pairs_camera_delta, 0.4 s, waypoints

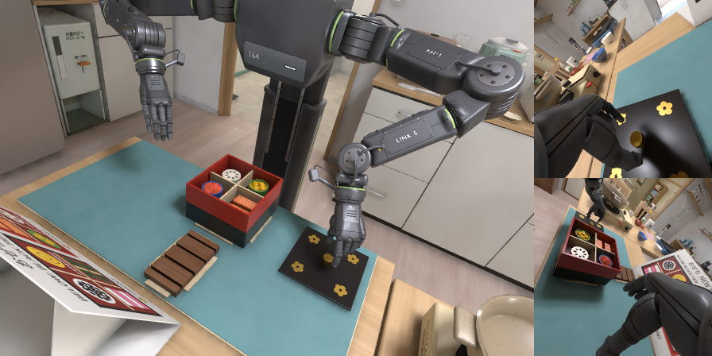R -251 -127 747, -17 79 59, 43 59 -68, 81, tips 13 -10 103, 18 89 104, 4 89 105, -10 90 102, -24 87 86. L 143 158 676, -16 79 59, -2 -60 80, 34, tips 12 -7 105, 13 -72 106, 5 -36 62, -9 -34 55, -18 -33 50. Base. Camera 1281, 17 -79 -59

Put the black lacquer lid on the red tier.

R: position x=+1 y=+1 z=+0 thumb thumb_x=+0 thumb_y=+0 thumb_z=+0 index index_x=+0 index_y=-1 index_z=+0 middle middle_x=+0 middle_y=+0 middle_z=+0 ring ring_x=+0 ring_y=-1 ring_z=+0 little little_x=+0 little_y=+0 little_z=+0 | L: position x=-1 y=+1 z=+1 grip=-3 thumb thumb_x=+0 thumb_y=-3 thumb_z=+0 index index_x=+0 index_y=+3 index_z=+0 middle middle_x=+0 middle_y=+0 middle_z=-1 ring ring_x=+0 ring_y=-1 ring_z=+0 little little_x=+0 little_y=+0 little_z=+0 | base forward=+0 left=+0 turn_left=+0.0
